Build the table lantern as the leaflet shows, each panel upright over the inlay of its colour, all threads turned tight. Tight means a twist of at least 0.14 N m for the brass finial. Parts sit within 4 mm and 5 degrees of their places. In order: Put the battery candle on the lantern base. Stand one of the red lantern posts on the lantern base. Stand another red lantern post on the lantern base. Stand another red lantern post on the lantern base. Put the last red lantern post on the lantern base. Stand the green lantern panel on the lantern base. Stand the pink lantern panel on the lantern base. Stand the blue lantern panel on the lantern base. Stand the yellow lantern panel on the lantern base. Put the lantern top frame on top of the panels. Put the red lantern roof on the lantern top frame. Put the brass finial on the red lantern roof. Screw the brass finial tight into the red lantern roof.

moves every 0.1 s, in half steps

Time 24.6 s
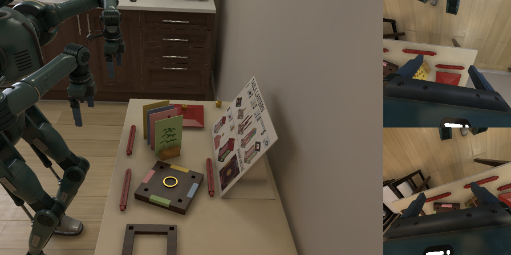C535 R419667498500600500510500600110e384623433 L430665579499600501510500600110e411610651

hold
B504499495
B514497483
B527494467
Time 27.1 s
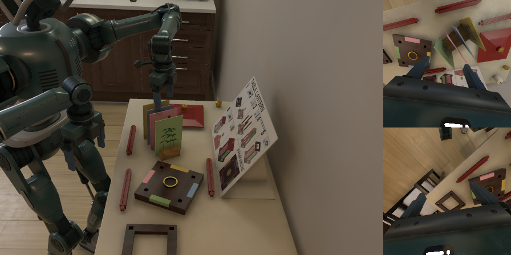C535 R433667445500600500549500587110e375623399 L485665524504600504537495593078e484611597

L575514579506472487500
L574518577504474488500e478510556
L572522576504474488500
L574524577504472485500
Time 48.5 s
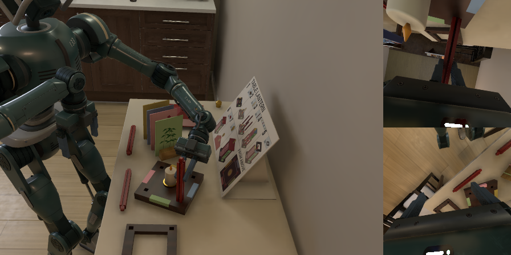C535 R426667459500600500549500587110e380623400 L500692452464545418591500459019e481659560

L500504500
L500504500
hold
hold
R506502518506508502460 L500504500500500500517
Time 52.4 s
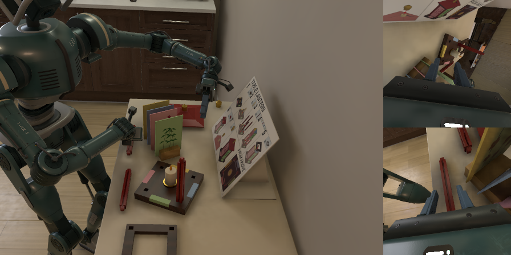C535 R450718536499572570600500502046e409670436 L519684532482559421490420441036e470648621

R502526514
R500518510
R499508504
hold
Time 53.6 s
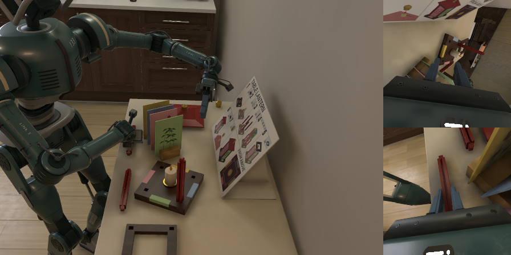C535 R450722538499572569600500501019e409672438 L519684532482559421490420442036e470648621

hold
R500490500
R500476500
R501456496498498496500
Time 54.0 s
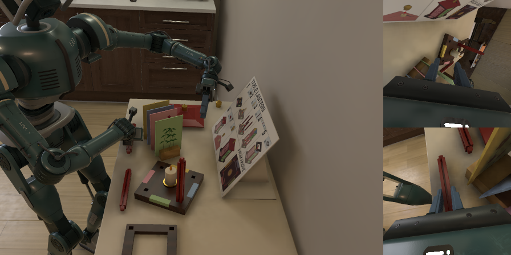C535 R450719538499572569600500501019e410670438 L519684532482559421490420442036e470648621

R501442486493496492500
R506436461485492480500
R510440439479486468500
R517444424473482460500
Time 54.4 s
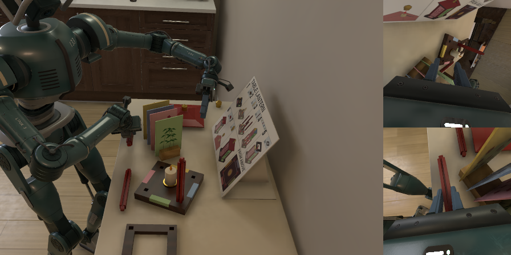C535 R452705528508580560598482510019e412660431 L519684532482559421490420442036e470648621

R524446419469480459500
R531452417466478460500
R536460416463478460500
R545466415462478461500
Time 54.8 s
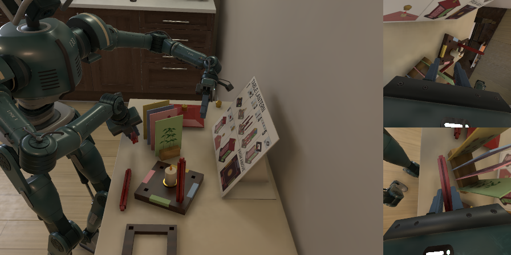C535 R459695510526588540585460533019e411645422 L519684532482559421490420442036e470648621

R554472417459476465500
R563476422457476468500
R570480428458478469500
R577480436457478471500e514454508
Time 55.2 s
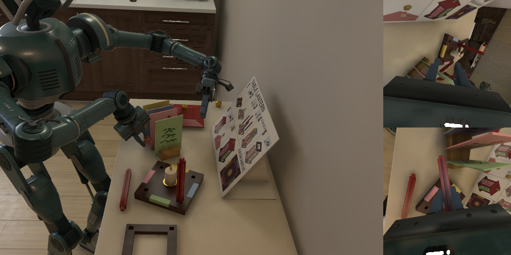C535 R473690493542589518567456560019e411634419 L519684532482559421490420442036e470648621

R584482444453478472500e524456522
R591484450450478476500e532460533
R594488460451480478500e534468540
R598490471452480480500
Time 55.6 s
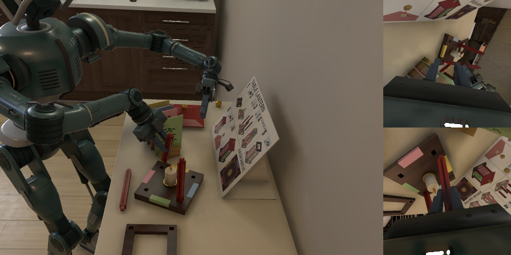C535 R490687484555584497551470581019e417626426 L519684532482559421490420441036e470648621

R596494482453482482500
R587504493456484488500
R574510500463486491500
R549510503477492494500
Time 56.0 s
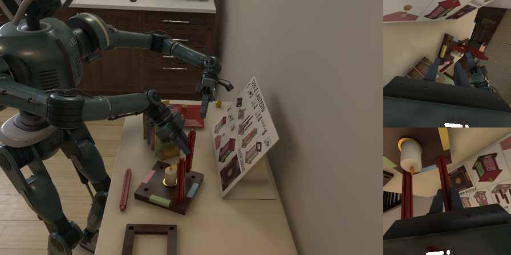C535 R510687481564573477537497593019e426624440 L519684532482559421490420441036e470648621

R529510503485496496500
hold
hold
hold
hold
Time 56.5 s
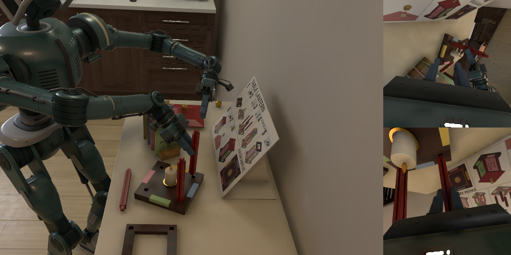C535 R512688481565572475536500593019e428625444 L519684532482559421490420442036e470648621

hold
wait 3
R503502500
R504504498500498500500
R505506497
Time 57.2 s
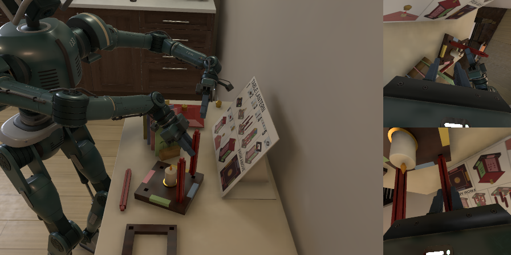C535 R513689481565572475536500593019e428625444 L519684532482559421490420442036e470648621

R504508495
R503508497
R503510500
R502510501
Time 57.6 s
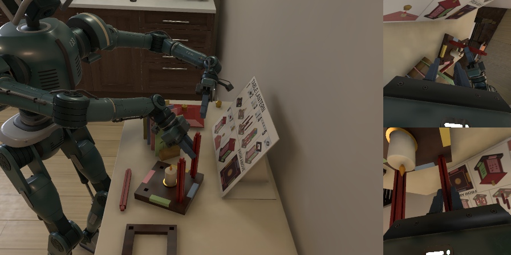C535 R513691480565572475536500593019e428627444 L519684532482559421490420442036e470648621

R500510500
R499510502
R499510502
R499510502
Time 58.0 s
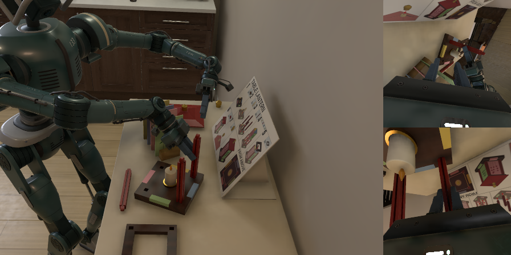C535 R513693480566571475536500593019e428628444 L519684532482559421490420442036e470648621

R500510500
R500508500
hold
R499504502
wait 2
R500500500
L500500500
hold
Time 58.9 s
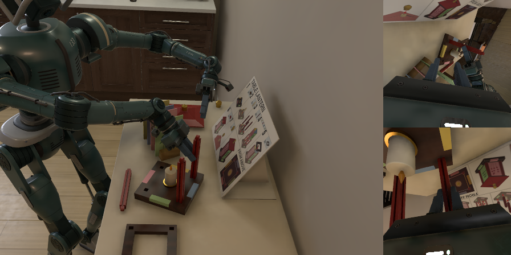C535 R514694480565571475536500593019e428628444 L519684532482559421490420442036e470648621

R500500500500500500500
R500500500500500500517
hold
hold
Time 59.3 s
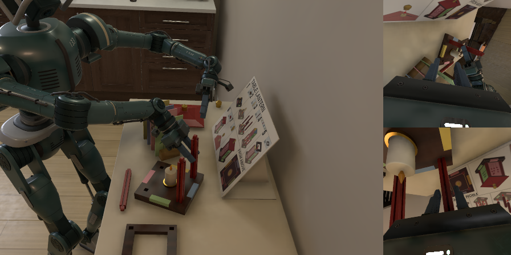C535 R514694481565571475536500593036e428628444 L519684532482559421490420442036e470648621

hold
R497498500
R490490502
R479476507
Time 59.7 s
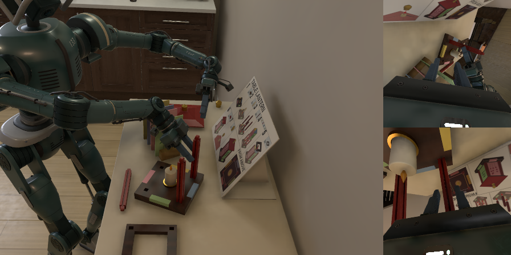C535 R512692481565571475536500593036e428628444 L519684532482559421490420442036e470648621

R467460512
R460450511504502501500
R457454506516504503500
R454470496528508507500
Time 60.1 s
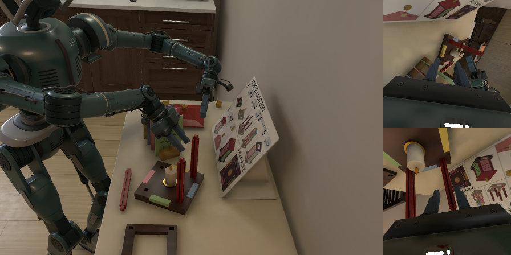C535 R503683483564574479537493592036e425622438 L519684532482559421490420442036e470648621

R452488487542514511500
R450502483553518514497
R448514479555520518500
R449520480553520520500
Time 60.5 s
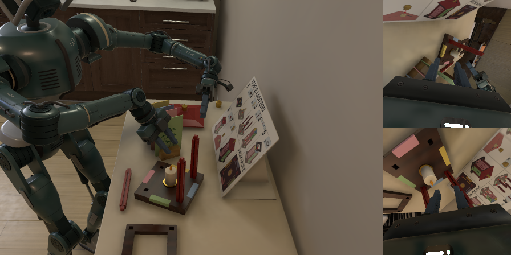C535 R492684479554584502551465578033e416624424 L519684532482559421490420442036e470648621

R449524480552522524500
R447526480550522527500
R447528480549522529500
R447530480547522530500
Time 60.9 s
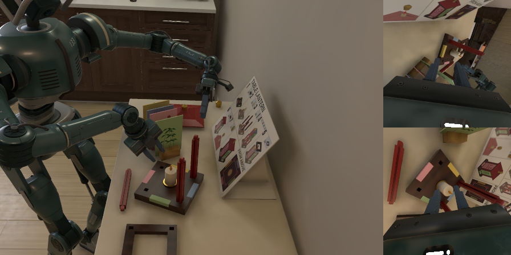C535 R481690475540588527571452552033e404632413 L519684532482559421490420442036e470648621

R446530477545522534500
R448530479541522538500
R446534477540522540500
R445536479537522543500
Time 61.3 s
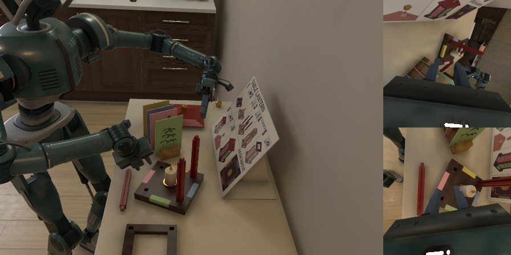C535 R469697470522584549589463524033e393640407 L519684532482559421490420442036e470648621

R445540479536520544500
R448544479533518545500
R451548478529516544500
R457544483523514539500
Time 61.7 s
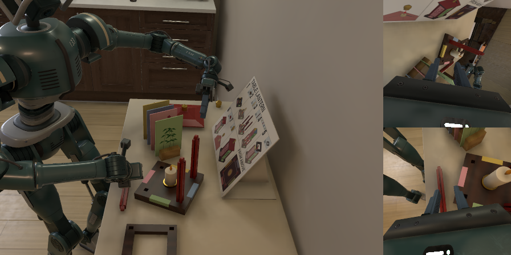C535 R459705466506576565599486507033e387648406 L519684532482559421490420442036e470648621

R470532489516510528500
R482518493510504516500
R493508497
R500502500499500502500
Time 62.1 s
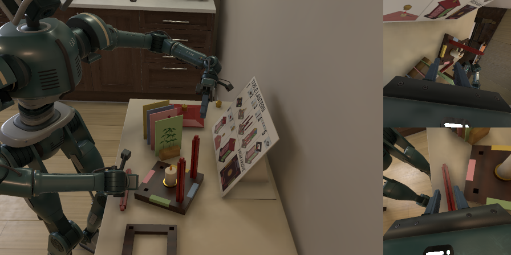C535 R454710464498570572600500502033e385652406 L519684532482559421490420442036e470648621

R502500501
hold
hold
hold
R500508503
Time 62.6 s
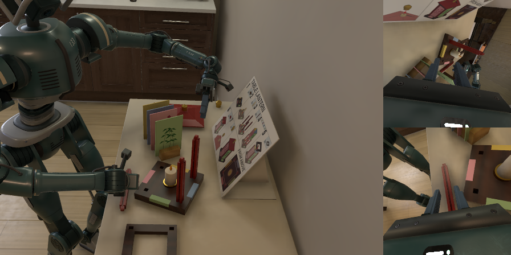C535 R455710465498570571600500502033e386652406 L519684532482559421490420442036e470648621

R500518510
R499530517
R498538522497502500500
R498538522
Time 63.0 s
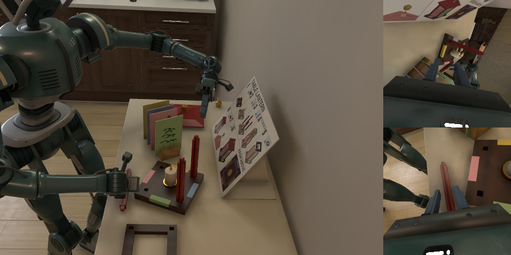C535 R454717468499571570600501501033e387655408 L519684532482559421490420442036e470648621

R499534520
R500524513e509506508
R500516510
hold
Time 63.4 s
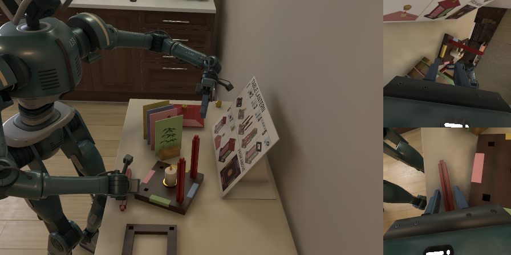C535 R454721471499571570600501501033e389657410 L519684532482559421489420442036e470648621

hold
hold
R500500500500500500467
hold
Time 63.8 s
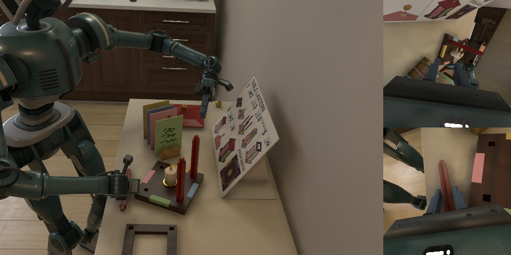C535 R454721471499571570600501501023e389657410 L519684532482559421490420442036e470648621

hold
hold
hold
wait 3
R498488499
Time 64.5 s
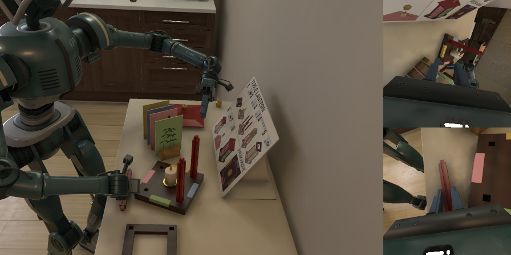C535 R454721471499571570600501501019e389657410 L519684532482559421490420442036e470648621

R500472500
R503452500498498496500
R506440499494496488500
R511438496486492476500
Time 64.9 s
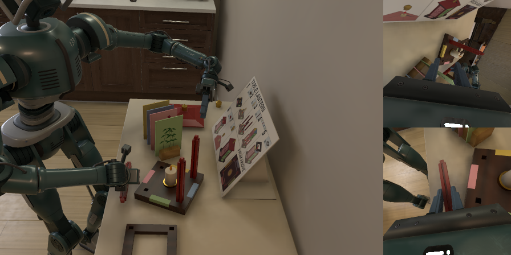C535 R455711471502574568600494503019e387652407 L519684532482559421490420442036e470648621

R515446494478486464500
R519454492471482456500
R521460493466480452500
R521466493464478456500
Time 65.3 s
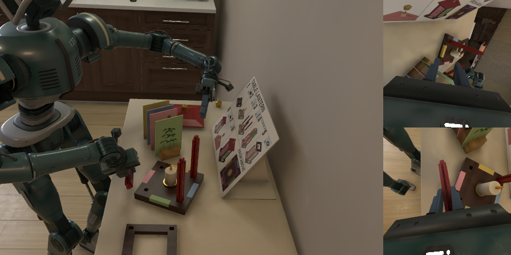C535 R459701469520584550591466521019e385644404 L519684532482559421490420442036e470648621

R522470492461478459500
R520476491460478460500e510464498
R522476492458476463500
R519478492455476466500
